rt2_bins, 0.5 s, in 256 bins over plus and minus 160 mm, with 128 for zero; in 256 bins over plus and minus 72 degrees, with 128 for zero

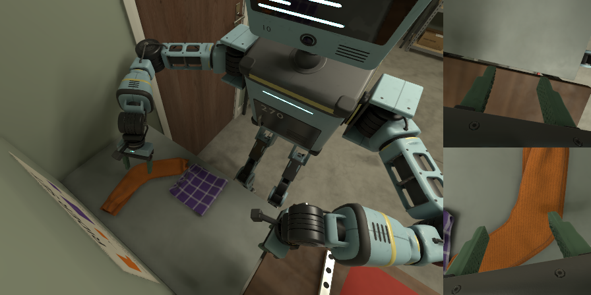R 534 -365 900, 26 4 -96, 45 -89 9, 76. L 482 156 968, -1 -21 -98, -100 -1 1, 53. Base. Camera 694 129 1617, -48 -34 -81, -59 81 2

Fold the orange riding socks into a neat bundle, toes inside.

0 44 164 117 117 142 146 79 128 128 128 128 128 128 131 128 128 128
